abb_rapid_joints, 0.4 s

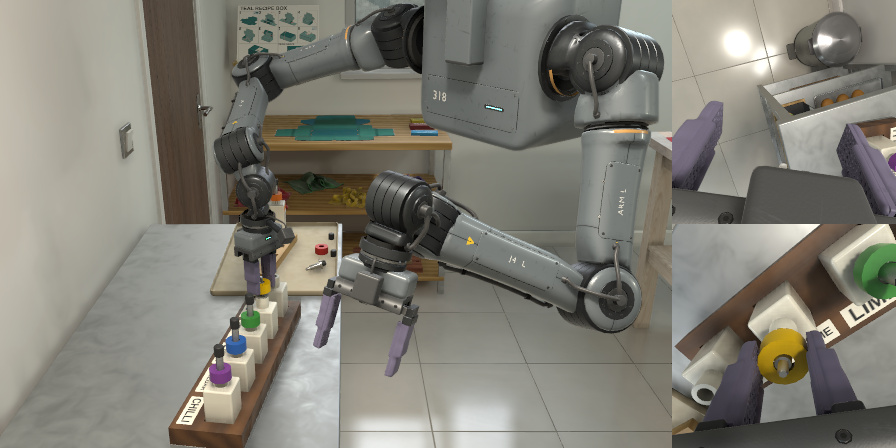R joints 61 56 -90 111 -73 -23 -148, 369 -278 1008, 0 0 -100, 94 34 0, 36. L joints 13 17 -24 118 40 -110 19, 490 220 1142, 33 1 -94, 50 -85 17, 94. Torso joints 638. Camera 967 874 1640, -52 -77 -36, -82 57 -1
T_ROB_R: MoveAbsJ [61.3,56.5,-89.9,111.4,-72.5,-23.2,-148.4], vmax, fine, tool0;
T_ROB_R: g_MoveTo 36.0;
T_ROB_L: MoveAbsJ [13.0,17.4,-23.8,118.1,40.4,-109.7,19.3], vmax, fine, tool0;
T_ROB_L: g_MoveTo 94.0;
Set_torso [638.4];

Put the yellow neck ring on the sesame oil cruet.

T_ROB_R: MoveAbsJ [59.2,55.5,-90.6,108.7,-69.6,-24.5,-150.9], vmax, fine, tool0;
T_ROB_R: g_MoveTo 26.5;
